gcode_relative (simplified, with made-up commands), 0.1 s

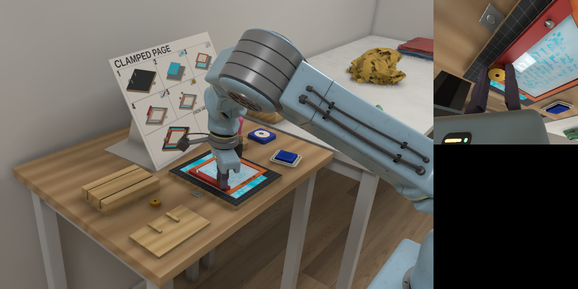R 584 -9 841, 0 0 -100, 81 -59 0, 23. Camera 44 682 1383, 56 -69 -46, -76 -65 5

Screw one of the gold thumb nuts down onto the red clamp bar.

G91 G1 X-1.9 Y-1.1 Z0.0 A0.0 B0.0 C-12.6 S0.0
